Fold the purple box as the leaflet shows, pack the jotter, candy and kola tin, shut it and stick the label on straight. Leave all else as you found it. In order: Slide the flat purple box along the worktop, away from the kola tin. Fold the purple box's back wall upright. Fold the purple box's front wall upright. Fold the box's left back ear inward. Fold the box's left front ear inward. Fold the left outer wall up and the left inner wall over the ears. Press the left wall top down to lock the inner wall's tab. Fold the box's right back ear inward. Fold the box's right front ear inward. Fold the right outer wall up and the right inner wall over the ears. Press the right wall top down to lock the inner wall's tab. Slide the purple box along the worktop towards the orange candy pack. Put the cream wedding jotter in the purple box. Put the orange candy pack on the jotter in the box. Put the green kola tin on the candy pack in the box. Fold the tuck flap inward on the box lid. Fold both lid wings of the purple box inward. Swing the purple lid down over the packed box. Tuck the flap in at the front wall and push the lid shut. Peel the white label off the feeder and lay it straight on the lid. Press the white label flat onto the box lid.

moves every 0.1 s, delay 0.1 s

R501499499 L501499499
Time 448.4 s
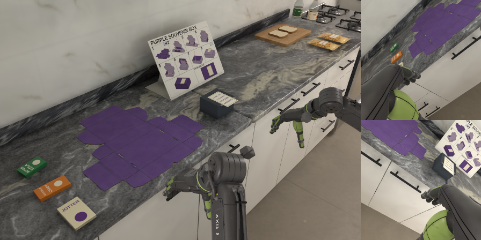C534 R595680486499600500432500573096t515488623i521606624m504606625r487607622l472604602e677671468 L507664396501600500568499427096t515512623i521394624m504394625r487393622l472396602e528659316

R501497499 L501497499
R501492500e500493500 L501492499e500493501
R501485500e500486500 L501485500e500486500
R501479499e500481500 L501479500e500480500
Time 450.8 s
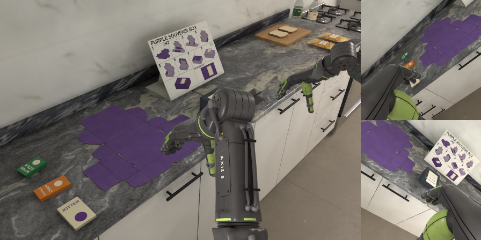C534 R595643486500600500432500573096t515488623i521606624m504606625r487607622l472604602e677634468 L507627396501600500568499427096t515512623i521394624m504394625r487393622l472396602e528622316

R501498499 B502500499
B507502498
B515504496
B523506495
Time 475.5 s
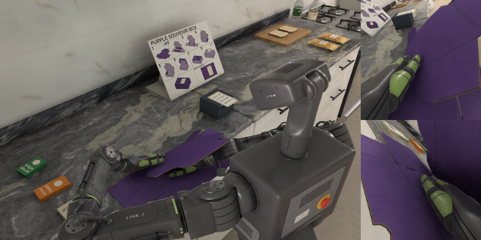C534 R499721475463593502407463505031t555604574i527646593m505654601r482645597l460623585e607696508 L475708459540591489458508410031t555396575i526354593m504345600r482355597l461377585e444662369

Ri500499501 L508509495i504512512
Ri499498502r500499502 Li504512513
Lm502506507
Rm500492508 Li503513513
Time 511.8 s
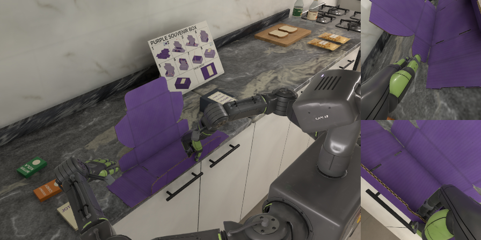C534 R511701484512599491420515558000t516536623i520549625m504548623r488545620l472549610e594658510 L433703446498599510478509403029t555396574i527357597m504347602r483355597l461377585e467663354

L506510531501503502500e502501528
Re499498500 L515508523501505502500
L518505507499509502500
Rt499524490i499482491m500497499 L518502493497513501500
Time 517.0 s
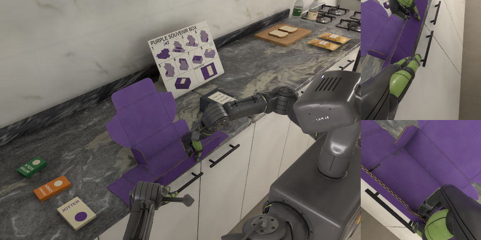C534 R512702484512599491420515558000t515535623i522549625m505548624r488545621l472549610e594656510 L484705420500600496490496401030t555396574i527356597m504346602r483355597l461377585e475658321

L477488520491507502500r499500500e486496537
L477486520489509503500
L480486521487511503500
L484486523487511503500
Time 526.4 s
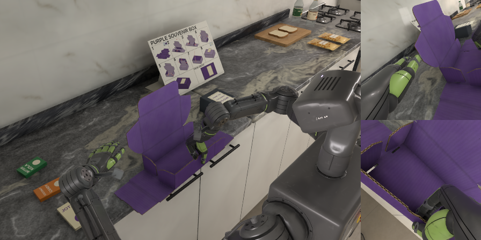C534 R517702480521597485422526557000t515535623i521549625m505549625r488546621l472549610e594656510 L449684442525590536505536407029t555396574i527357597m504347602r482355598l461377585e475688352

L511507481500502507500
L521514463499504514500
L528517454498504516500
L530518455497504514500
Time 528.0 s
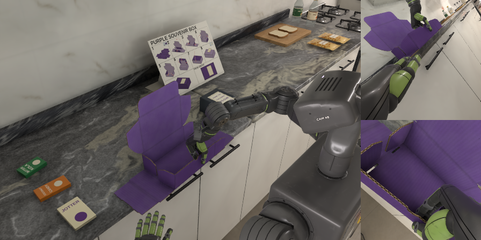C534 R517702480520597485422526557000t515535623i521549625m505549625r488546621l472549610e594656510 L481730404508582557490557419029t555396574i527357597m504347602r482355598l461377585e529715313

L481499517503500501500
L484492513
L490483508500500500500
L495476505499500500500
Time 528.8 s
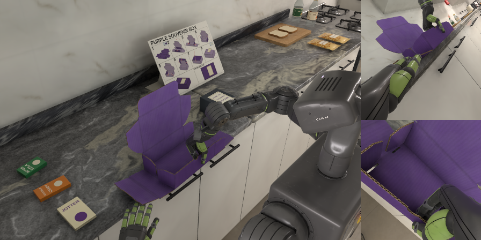C534 R517702480521597485422526557000t515535623i521549625m505549625r488546621l472549610e594656510 L471722413508579561489562422029t555396574i527357597m504348603r482355598l461377585e517716320

L499472512495504501500m500498497
L499473512496505501500m500499499
L499474514496507501500
L499475517496509501500i499499499
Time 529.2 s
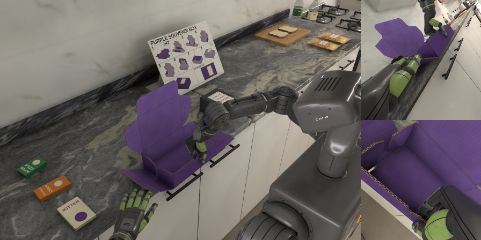C534 R517701480520597485422526557000t515535623i521549625m505549625r488546621l472549610e594656510 L470711418511583555483556419029t555396574i527357598m504347602r482355598l461377585e505710322

L498478519497511501500m501499499
L498480521497513501500
Rm500498499r500498499 L499482522497513501500
L500483523497512502500m500498498
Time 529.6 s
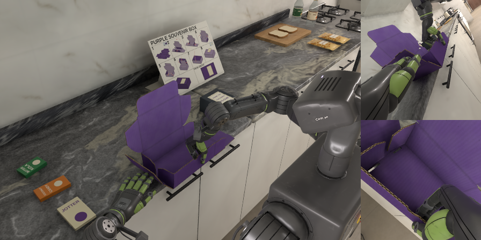C534 R517701480520597485422525557000t515535623i521549625m505549625r488546621l472549610e594656510 L469703425518586548470551420029t555396574i526357597m505348603r482355598l461377585e492704332

L503485525497511502500m499498498
L505487526497511502500m499498498
L506489527496510502500
L506490525497509502500
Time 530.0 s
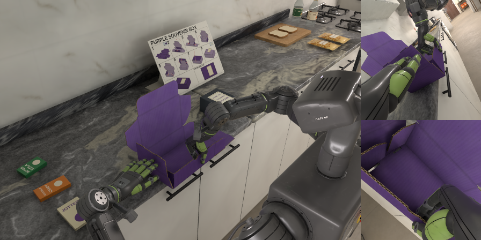C534 R517701480520597485422525557000t515535623i521549625m505549625r487546621l472549610e594656510 L469697435524589540455546424030t555396574i526357597m505346601r482355598l461377585e483699346

L504493516498505502500
Lm499500500
L502499500
hold
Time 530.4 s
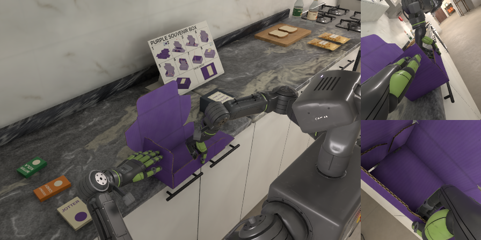C534 R517701480520597485422525557000t516535623i521549625m505549625r487546621l472549610e594656510 L470694442525590535447543427030t555396574i526357597m505345601r482355598l461377585e479695356

L502499500500500500500
Lm500501501
L501499500t504502501i500502502m500502502
Lt519519511i499509510m500506506r500502502l500500501
Lt522547530i497521519m500517514r502510510l501503504
Lt500575543i495530522m500533520r504524518l505507509
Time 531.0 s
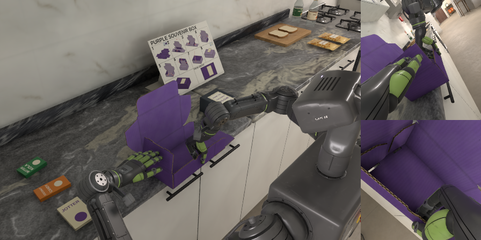C534 R517702480520597485422525557000t516535623i521549625m505549625r487546621l472549610e594656510 L470694442525590535447543427032t561400577i526359600m504348603r482356598l460377585e480695355

Lt457590540i496528517m500533516r504529519l509513513
Lt446571522m500523509l509515513
Lt455542504i499508504m500515504r502515506l506511508
Lt479519497m500513502r501509503
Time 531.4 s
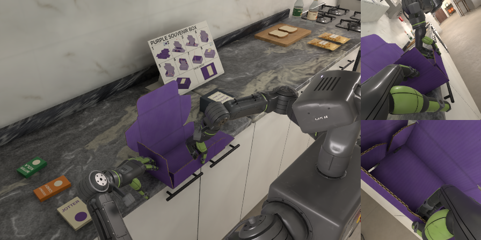C534 R517702480520597485422525557000t516535623i521549625m505549625r487546621l472549610e594656510 L470695442525590535447543427090t539493626i521392623m504385624r486385619l469389598e480695355

Lt490508498m500511501l501502502
Lt495503499m500507500l501502502
Lm500499500
Lm500496500l501500500
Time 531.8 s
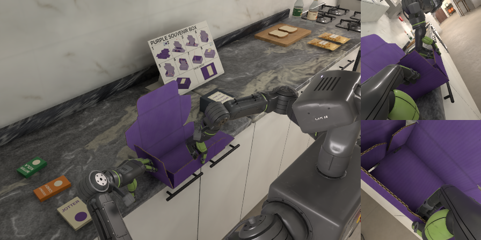C534 R517702480520597485422525557000t516535623i521549625m505549625r487546621l472549610e594656510 L470694442525590535447543427096t516512623i521395624m504399626r487393622l471395602e480695355

Lm500495500
L503495503502500499500t500489501i500515501m500511499r500512500l501508504
L505489510505501497500m500510499l500510505
L507485515506502495500t500486500i500513500m500511499r500511500l500510505
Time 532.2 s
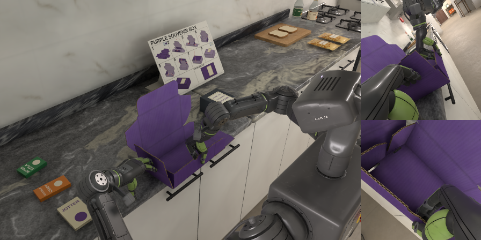C534 R517702480520597485422525557000t516535623i521549625m505549625r487546621l472549610e594656510 L471693443526589537448545428088t515506624i521404626m504403626r488400622l472401605e480695356

L507484516507501495500t500488500i500503500m500505500r500511500l500507503
L508485515507501495500t500494500i500505500m500505500r500505500
Rt500523490 L509488515506501496500i501500500m500501500r500505500l500504501
L509492515505500497500t500492500i500504500m500502500r500503500
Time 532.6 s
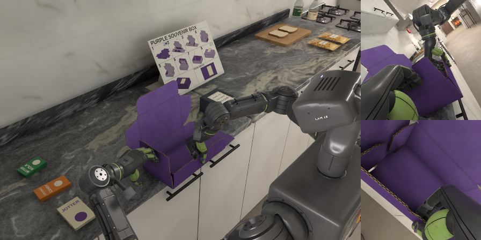C534 R517702480520597485422525557000t516535623i521549625m505549625r487546621l472549610e594656510 L474687450534583545450556434066t515494624i521413626m504412625r488411622l472410609e480696361

L510496514505500497500t501482499i500508500m500504500
L510499514504500497500t501475497i499513499m500506499
L510500514504500497500t500505500i500499500m500501500
L510501514503500498500t499514501
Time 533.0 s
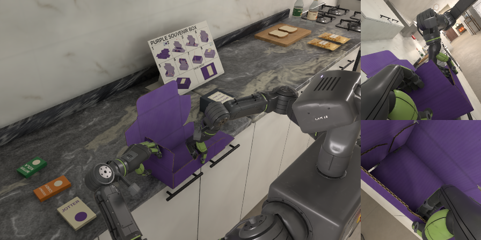C534 R517701480520597485422525557000t515536623i521549625m505549625r487546621l472549610e594656510 L477686456537578550453562438039t516475623i521423625m504418624r488414622l472412609e482698366

L511503514i501492500m500496501
L511504514500501500500i500491500
L511505514i500491500
L510505513499501501500
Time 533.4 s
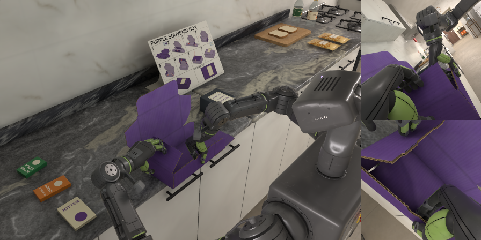C534 R517702480520597485422525557000t515535623i521549625m505549625r487546621l472549610e594656510 L481687462539576551453565439061t515491624i521416625m504414625r488414622l472412609e484700370

L508506511497501503500i500495500
L506506509494501505500i500499500
L504506507491502507500i500503500
L503507506490502509500
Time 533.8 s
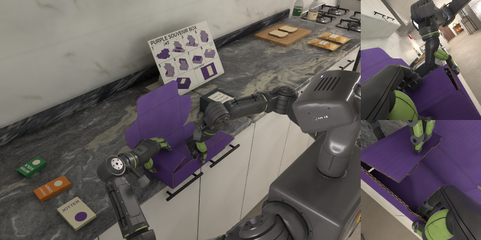C534 R517701480520597485422525557000t515536623i521549625m505549625r487546621l472549610e594656510 L484690466536581546449559437064t515492624i521411625m504415625r488414622l472412609e484699373

L503506506489501509500i500503500
L502507505490502508500m499500501
L501507504490504508500
L500506502493503507500
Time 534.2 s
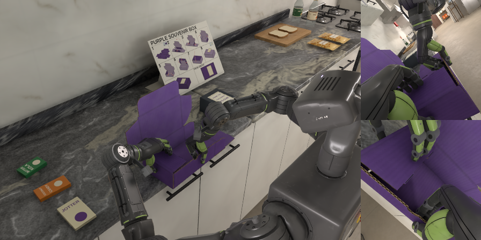C534 R517701480520597485422525557000t515536623i521549625m505549625r487546621l472549610e594656510 L484694468527591532441542431063t515492624i521414625m504414625r488414622l472412609e482694377

hold
L500501500499500501500
Lm500501500
L501499500m500502500
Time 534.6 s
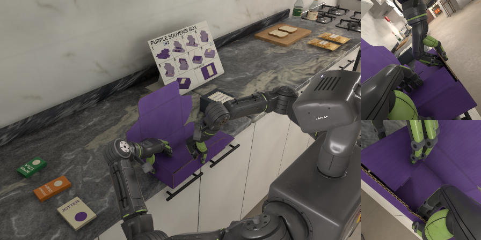C534 R517701480520597485422525557000t515536623i521549625m505549625r487546621l472549610e594656510 L483695468524593527438536431063t515492624i521414625m504413626r488414622l472412609e481691380

hold
L501501499499500501500t500495500i500505500m500501500r500505500l500505500
L501504499497500503500
L501507499495500504500t500495500i500501500r500505500l500504500
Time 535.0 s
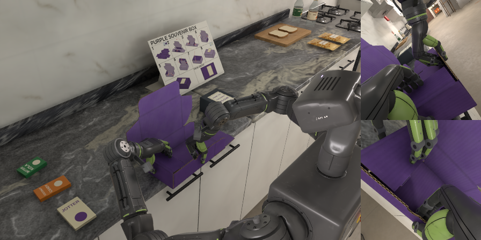C534 R517702480520597485422525557000t515535623i521549625m505549625r487546621l472549610e594656510 L483695468523594526437535430060t515490624i521416625m504414626r488417622l472415610e481691380

L501507499495500504500t500496500i500499500r500504500l500504500
L500508499496500504500t500501500i500501500r500502500l500502500
L500508499496500504500t500494499i500505500m500502499
L500507499496500503500
